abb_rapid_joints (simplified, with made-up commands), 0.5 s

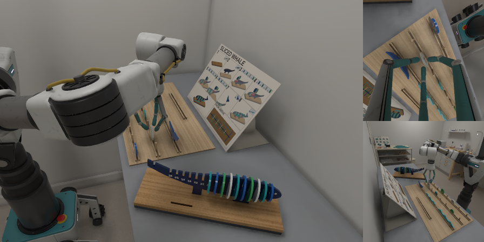R joints 122 42 -105 101 -74 87 117, 523 -124 919, -1 0 -100, -50 86 0, 25, tips 0 -19 199, 17 10 199, -16 9 199. Torso joints 225. Base. Camera 386 -779 1429, 29 76 -59, 95 -32 5
MoveAbsJ [121.9,42.1,-105.3,101.4,-73.7,87.3,116.5], v10, fine, tool0;
g_MoveTo 25.4;
Set_thumb [0.0,-18.9,199.1];
Set_index [17.3,9.9,199.0];
Set_middle [-16.0,9.2,199.2];
Set_torso [225.2];
Set_base [0.0,0.0,0.0];

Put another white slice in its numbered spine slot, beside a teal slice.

MoveAbsJ [121.8,42.1,-105.3,101.4,-73.8,87.2,116.5], v10, fine, tool0;
g_MoveTo 10.9;
Set_thumb [0.0,-11.0,199.1];
Set_index [11.4,6.1,199.0];
Set_middle [-9.5,6.2,199.2];
Set_base [-0.2,0.2,0.0];
